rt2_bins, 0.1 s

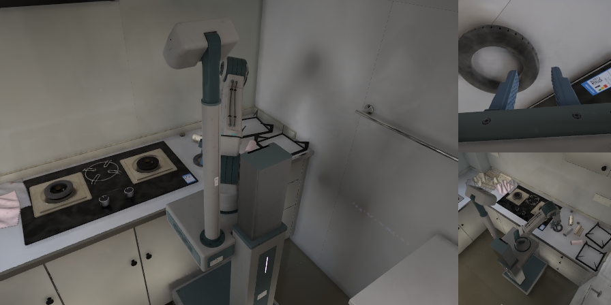R 456 -119 38, 17 19 -97, -76 65 0, 42. Base. Camera -724 539 996, 68 -47 -56, -56 -83 2

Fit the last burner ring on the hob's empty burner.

0 130 128 122 128 128 128 157 128 128 128
